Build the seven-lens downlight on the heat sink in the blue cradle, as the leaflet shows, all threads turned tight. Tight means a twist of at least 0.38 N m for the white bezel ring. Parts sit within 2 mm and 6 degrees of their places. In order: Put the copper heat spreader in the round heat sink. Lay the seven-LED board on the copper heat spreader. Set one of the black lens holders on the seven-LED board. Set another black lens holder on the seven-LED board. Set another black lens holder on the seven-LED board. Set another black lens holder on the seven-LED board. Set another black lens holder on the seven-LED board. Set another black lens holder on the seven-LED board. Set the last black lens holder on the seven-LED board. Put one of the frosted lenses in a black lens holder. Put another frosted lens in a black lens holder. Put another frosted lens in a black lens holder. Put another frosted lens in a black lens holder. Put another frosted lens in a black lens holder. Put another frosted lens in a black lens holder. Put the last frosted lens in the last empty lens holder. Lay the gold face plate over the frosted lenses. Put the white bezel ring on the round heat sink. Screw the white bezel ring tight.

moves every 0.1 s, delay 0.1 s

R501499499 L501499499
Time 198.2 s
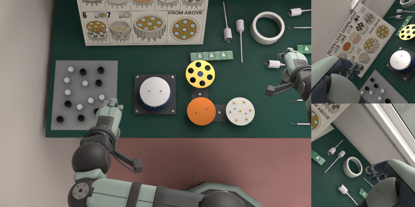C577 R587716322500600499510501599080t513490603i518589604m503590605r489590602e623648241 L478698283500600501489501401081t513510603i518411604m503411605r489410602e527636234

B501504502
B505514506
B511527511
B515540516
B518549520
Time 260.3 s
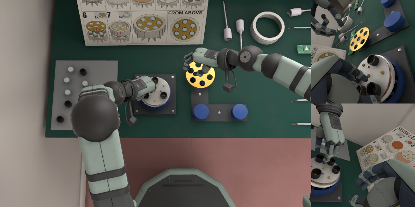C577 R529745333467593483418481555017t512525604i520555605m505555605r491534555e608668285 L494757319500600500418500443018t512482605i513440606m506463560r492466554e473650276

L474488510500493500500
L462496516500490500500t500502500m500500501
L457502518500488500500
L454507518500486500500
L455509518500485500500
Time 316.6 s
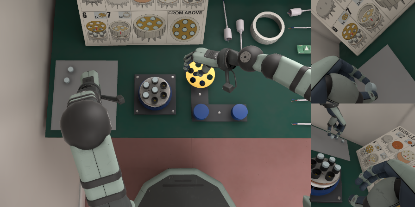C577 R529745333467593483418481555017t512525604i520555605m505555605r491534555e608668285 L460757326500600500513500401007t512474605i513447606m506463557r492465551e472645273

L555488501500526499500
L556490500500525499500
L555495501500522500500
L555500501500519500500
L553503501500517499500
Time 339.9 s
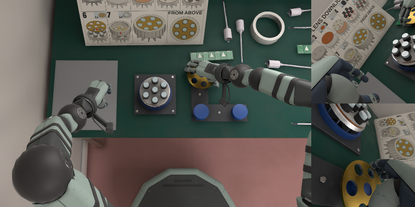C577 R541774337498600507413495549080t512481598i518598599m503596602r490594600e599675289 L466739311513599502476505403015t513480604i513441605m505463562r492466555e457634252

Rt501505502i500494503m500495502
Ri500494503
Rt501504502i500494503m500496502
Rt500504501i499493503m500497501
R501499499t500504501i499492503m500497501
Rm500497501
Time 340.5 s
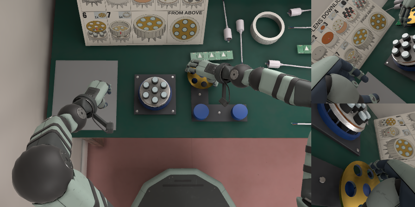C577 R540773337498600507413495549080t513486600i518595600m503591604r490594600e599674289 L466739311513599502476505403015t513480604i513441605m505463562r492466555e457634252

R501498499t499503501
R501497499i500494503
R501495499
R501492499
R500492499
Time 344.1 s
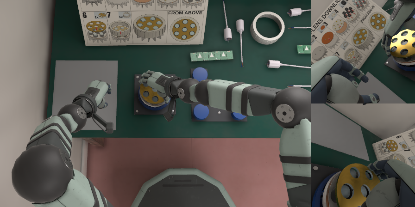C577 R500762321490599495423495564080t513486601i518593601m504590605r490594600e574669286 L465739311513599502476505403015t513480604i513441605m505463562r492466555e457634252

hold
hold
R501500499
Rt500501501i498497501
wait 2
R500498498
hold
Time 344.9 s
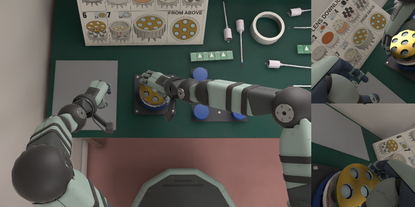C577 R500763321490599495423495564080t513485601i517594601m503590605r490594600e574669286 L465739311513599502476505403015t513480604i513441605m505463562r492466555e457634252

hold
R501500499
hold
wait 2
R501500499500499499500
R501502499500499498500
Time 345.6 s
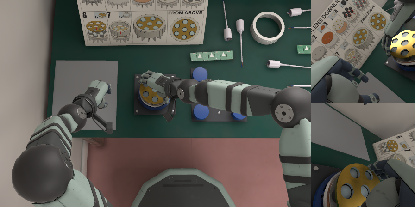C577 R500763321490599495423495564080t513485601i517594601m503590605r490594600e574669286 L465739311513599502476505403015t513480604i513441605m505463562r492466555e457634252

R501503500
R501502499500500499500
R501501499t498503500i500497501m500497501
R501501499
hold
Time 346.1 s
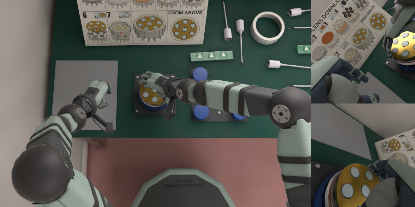C577 R500764321492600495422497563080t513485601i517594601m503590605r490594600e573670286 L465739311513599502476505403015t513480604i513441605m505463562r492466555e457634252

Rt499504501i500495502m501495501
hold
hold
hold
hold
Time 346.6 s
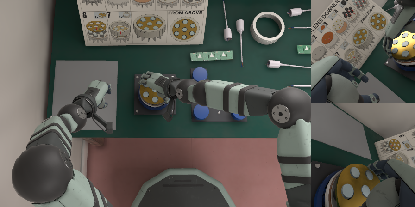C577 R500764321492600495422497563080t512487601i518593601m504590605r490594600e573670286 L465739311513599502476505403015t513480604i513441605m505463562r492466555e457634252

Rt500503501i499496502
R501500499t500501501i499498501m500498501
Rt499500500i500499500m500500501
Rt500500499i500500499m500500499r500501500
Rt500500499m500500499r500501499
Rt499499499i500501499m500500499r500502499
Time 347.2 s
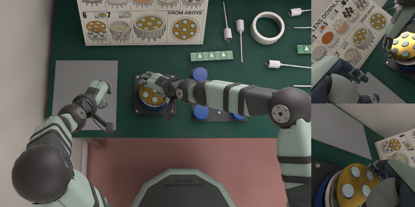C577 R500765321492600495422497563080t512485600i518594600m503592604r490595600e572670286 L465739311513599502476505403015t513480604i513441605m505463562r492466555e457634252

R501497499t498498499i500502499m500501499r500502498
R501489499t501494497i500506496m500506496r500506496
R502480499t500491496i500510494m500513492r500509494
R507473501501501500500t499489493i500512492m500513492r500509494
R516473504501503500500t501491493i500509493m500512491r500509493
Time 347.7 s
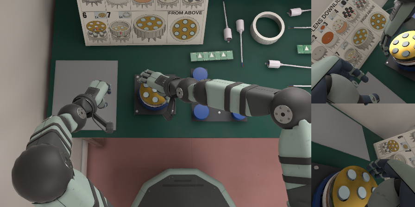C577 R500759321492600495422497563080t512477597i518603595m503601598r490603594e574665285 L465739311513599502476505403015t513480604i513441605m505463562r492466555e457634252

R531483511500506500500t501493494r500507494e524489499
R544495516500508499500e530496502
R551502519500509499500
R551502519500509499500t500500499
R551502518501509499500
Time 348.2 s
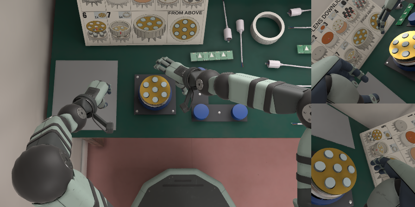C577 R520754329493600497431497572080t513469590i518610590m503610591r490611587e589661284 L466739311513599502475505403015t513480604i513441605m505463562r492466555e457634252

R550502518501509499500
R550502519501509499500
R550503521500509499500
R549503523500509499500
R548503525501509499500
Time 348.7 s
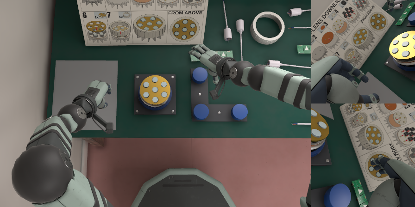C577 R545756340494600499444498583080t513469589i518610590m503610591r490611587e603661283 L466739311513599502476505403015t513480604i513441605m505463562r492466555e457634252

R546503527501509499500
R545503529500510499500
R544503531500510499500
R542503532501509499500
R543503532501509499500
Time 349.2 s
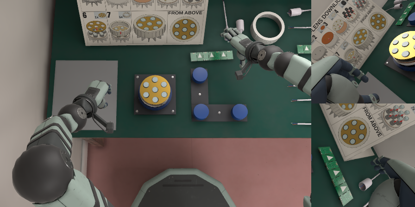C577 R569758356496600500459498591080t513469589i518610590m503610591r490611587e609667284 L466739311513599502476505403015t513480604i513441605m505463562r492466555e457634252

R543503532501509499500
R543503532501510498500
R541503531501510498500
R539503529501509499500
R535503526501507499500
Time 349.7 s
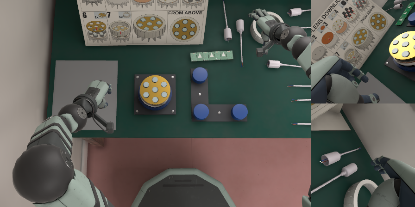C577 R591760374499600502475498597080t513469589i518610590m503610591r490611587e610678288 L466739311513599502476505403015t513480604i513441605m505463562r492466555e457634252

R527501520501506499500
R518500513501504500500
R510499506501502500500
hold
hold
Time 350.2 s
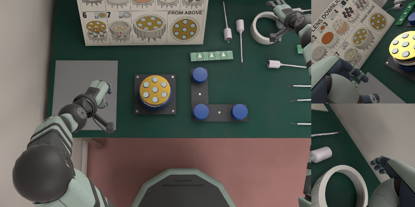C577 R602761382499600503482497598080t513469589i518610590m503610591r490611587e608687289 L466739311513599502476505403015t513480604i513441605m505463562r492466555e457634252

hold
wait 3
R499499499
hold
hold
hold
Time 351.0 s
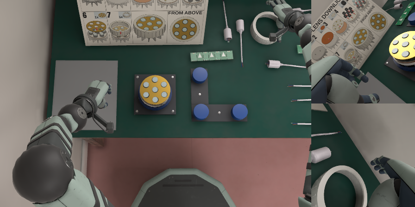C577 R601761382499600503482497598080t513469589i518610590m503610591r490611587e608687289 L466739311513599502476505403015t513480604i513441605m505463562r492466555e457634252

R500506498
R500513498
R500518498
R500518499
R500517498
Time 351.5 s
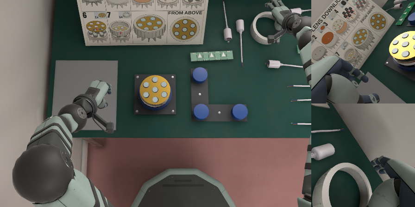C577 R601767382499600503482497598080t513469589i518610590m503610591r490611587e607692290 L466739311513599502476505403015t513480604i513441605m505463562r492466555e457634252

R499513498t500501502i499499502m500498502r500498502
R499507498t500505504i499495504m500495504r500495505
Rt500508507i500492507m500492507r500492507
Rt500511508i500490508m500490508r500490508
Ri500501500m500489508r500489507
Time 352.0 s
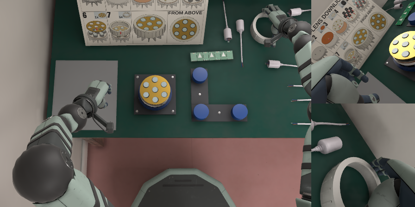C577 R601772382499600503482497598080t513475594i518605594m503604596r490605593e606696290 L466739311513599502476505403015t513480604i513441605m505463562r492466555e457634252

R501500498t500503503i500497502m500499500r500494504
Rt500496497i500494503m500499499r500499501
Rt499498498i500493504m500498499r500498501
Rt499500498i500495502
Rt500505502i500492504m500495502r500497501
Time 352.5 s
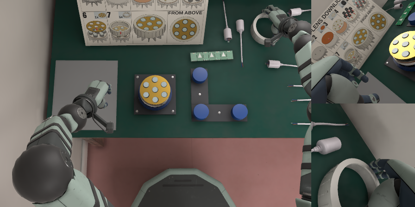C577 R601771383499600503482497598080t513475595i518602597m503601598r490598598e606696290 L466739311513599502476505403015t513480604i513441605m505463562r492466555e457634252

hold
R500499497t501504502i499492504m500496502
R500499497
R500498498
Rt499502501m500496502
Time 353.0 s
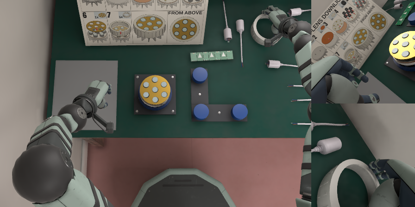C577 R601771382499600503482497598080t514479597i518601598m503600599r489597598e606695290 L466739311513599502476505403015t513480604i513441605m505463562r492466555e457634252

R500497498
R500495498
R501487498
R499479498
R494473494500497500500t498500500m501496501r501498501
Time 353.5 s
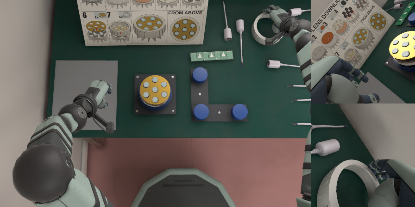C577 R601767382499600503482497598080t513480597i518600598m503599600r489597598e607691290 L466739311513599502475505403015t513480604i513441605m505463562r492466555e457634252

R487473488500493500500
R476478479500486500500e511471493
R465486471500480500500
R459490467500477500500
R458490466500476500500
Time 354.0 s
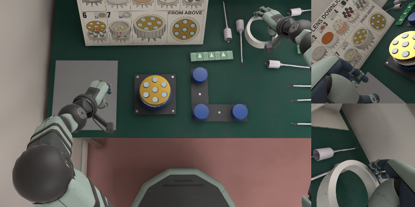C577 R587757371499600503456497590080t513479597i518600598m503599600r490596599e612675286 L466739311513599502475505403015t513480604i513441605m505463562r492466555e457634252

R458490466499476500500
R459490466499476500500
R458491466500476500500
R458491467500476500500t498501500m501498500r500497501
R458491467499475500500
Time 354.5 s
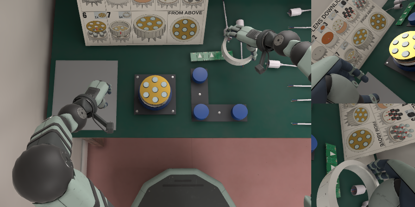C577 R565753353498600502422497563080t513479597i518600598m503599600r490596599e610665283 L466739311513599502476505403015t513480604i513441605m505463562r492466555e457634252

R457491468499475500500
R456493470499474500500
R454495472499473500500
R453497476499472500500
R451498478499471501500
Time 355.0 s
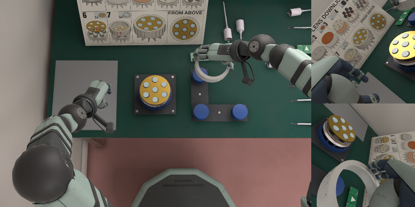C577 R541750338498600500402498519080t512478597i518600598m504599600r490596599e599663285 L466739311513599502476505403015t513480604i513441605m505463562r492466555e457634252

R451500479499471501500
R451500480498470500500
R451500480498470500500
R451500480499471500500
R455500481499473500500
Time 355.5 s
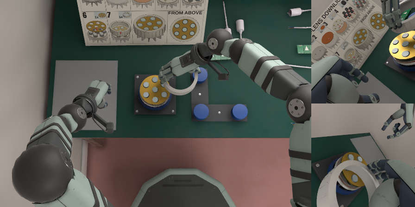C577 R515750328499600496406498465080t512478597i518600598m504599600r490596599e578673289 L465739311513599502476505403015t513480604i513441605m505463562r492466555e457634252

R459500482499475500500
R469500486499481500500
R480499490500487500500
R491499494500494501500
hold
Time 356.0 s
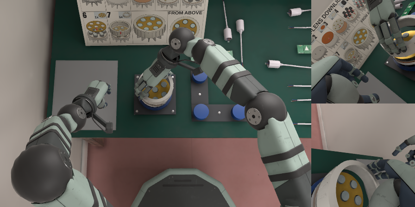C577 R500750322500600495421497438080t512478597i518600598m504599600r490596599e564685287 L465739311513599502476505403015t513480604i513441605m505463562r492466555e457634252

hold
Rt500501500i500493503m499498500
hold
hold
R502499499
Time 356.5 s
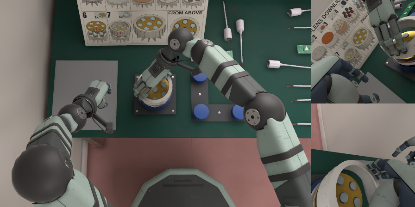C577 R500750322500600494421496438080t513478596i519599598m503599599r489595599e564685288 L465739311513599502476505403015t513480604i513441605m505463562r492466555e457634252

hold
hold
hold
R502505498500500501500
R503512498499500502500t497501501i499493503m501498501
R503515498
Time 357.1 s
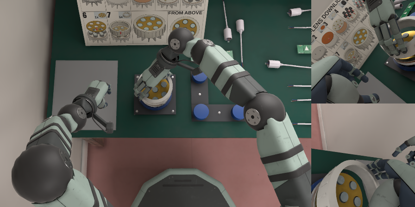C577 R501752322499600494421496438080t513478596i519599598m503599599r489595599e564687288 L465739311513599502476505403015t513480604i513441605m505463562r492466555e457634252

R502515499
R501514499
R501513498
R501511498
R501508498t500501500i498494503r501497501
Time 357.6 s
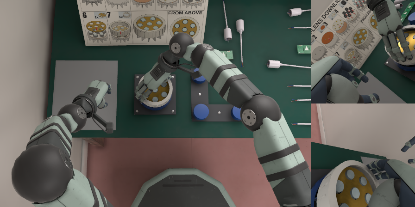C577 R501760322498600493421494438080t512478597i518599598m503599600r489595599e563693288 L465739311513599502476505403015t513480604i513441605m505463562r492466555e457634252

hold
R502501498
hold
hold
R501499499
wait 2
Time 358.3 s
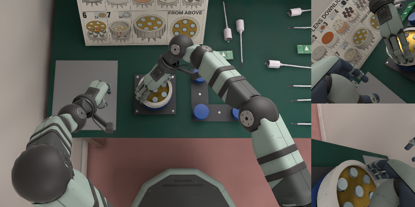C577 R501761322498600494422495438080t513478597i518600598m503599600r490596599e563694288 L465739311513599502476505403015t513480604i513441605m505463562r492466555e457634252

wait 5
R501499498500502500500
R501500498500515500500t500503501i500492503m500497501
R501501497500529500500r500497501
R502501497500539501500
R501501497500543501500t499502501
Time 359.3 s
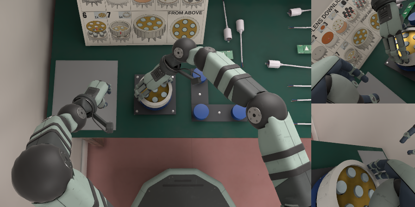C577 R501761322497600494408495462080t513480597i518600598m503599600r490596599e570681289 L466739311513599502475505403015t513480604i513441605m505463562r492466555e457634252

R501500497500545500500i499491504r500496502
R500500497500546500500
R500501498500546501500
R500501498501546501500m500496501r501494502
R500500498500545500500
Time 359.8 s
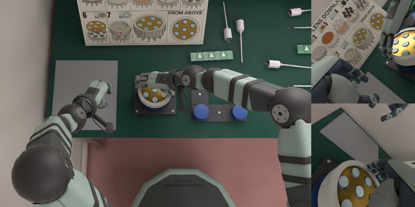C577 R501761321493600498410494542080t512480598i518600598m503600600r489596599e572666285 L465739311513599502476505403015t513480604i513441605m505463562r492466555e457634252

R500500498500545500500
R500501498501546501500e478509497
R499501498501546501500r501495502e480527504
R500500499500546501500t500501500i499496502m500498500r501498501e474538504
R500500499500547500500t499500500i500501500m500501500r500501500e463540496
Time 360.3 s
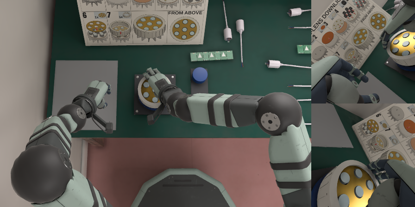C577 R500761322494600504469494595080t513480598i518600598m503599600r489596599e561673284 L465739311513599502476505403015t513480604i513441605m505463562r492466555e457634252

R501502499499536498500t500499500e468536494
R502504499495519496500t499499499i500500499m500501499r500501499e482531498
R503504500494494496500t498499499i500500499m500501499e508515507
R503504500497469498500t498498499i500501499m500501499r500501499e534500516
R502502499499454499500t499495496i500504496m500505495r500506496
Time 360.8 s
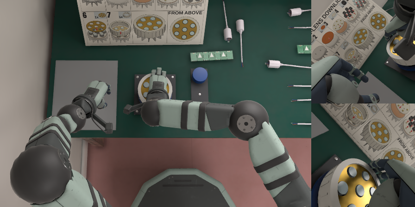C577 R500762322500600500498500600080t513478596i518603596m503602599r489598598e560682286 L465739311513599502476505403015t513480604i513441605m505463562r492466555e457634252

R502501499500450500500t500492493i500506494m500506494r500510492
R501500499499448500500i499504496m500505496r500507494
R500499499499448500500i499501499r500505496
R500499499500448500500t500501501
R500499499500448501500i500499501
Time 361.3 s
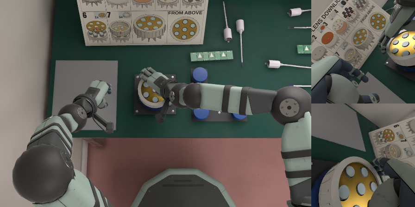C577 R501763322501600500420501561080t512470590i518608591m503608593r489607591e580679290 L466739311513599502475505403015t513480604i513441605m505463562r492466555e457634252

R500499499499447501500
R500499500499448501500
R500499499500449501500
R500499499500449500500
R501498499500457500500
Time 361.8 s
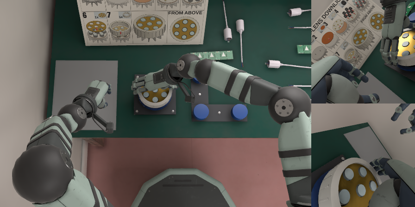C577 R501763322500600500404500472080t513471591i518607592m503608593r489608590e571684289 L465739311513599502476505403015t513480604i513441605m505463562r492466555e457634252

R501498498500471500500
R502499498500480500500
R502500498500483500500
R501500499499484500500
R500499498499485500500i500499501m500498501r500498502e480534490
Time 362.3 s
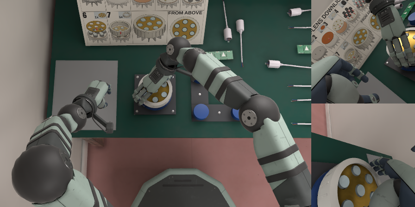C577 R501762322500600500429500430080t512471591i518607592m503608593r489608590e559693286 L466739311513599502476505403015t513480604i513441605m505463562r492466555e457634252

R501499497500490499500i500495504m500494504r500494504
R503500497501495499500i500492506m500491506r500491506
Ri500490507m500490507r500494504e499508498
Rt500501501i500499500m500501499r500496503
Rt500504503i500500499m500503497
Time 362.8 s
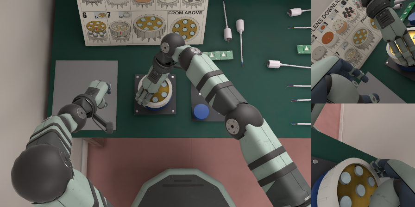C577 R500762322500600500438500421080t512471591i518600598m503599600r489600596e556700284 L465739311513599502476505403015t513480604i513441605m505463562r492466555e457634252

Rt500505503m500503497
Rt500505504i500498501m501500500r500499501
Rm500499501
R501500497500506500500
R501500497500517500500r500499500
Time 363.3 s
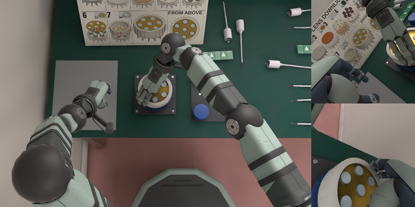C577 R501763322501600501436501423080t512474595i518600597m503601598r489598598e557698285 L465739311513599502475505403015t513480604i513441605m505463562r492466555e457634252

R502499498500526501500i500497501
R502499497500530501500t501501500i499496502
R501499498500538501500
R500499498500546501500t502502501i499493504m500497502r500498501
R500499498500550501500t502503502e516466496
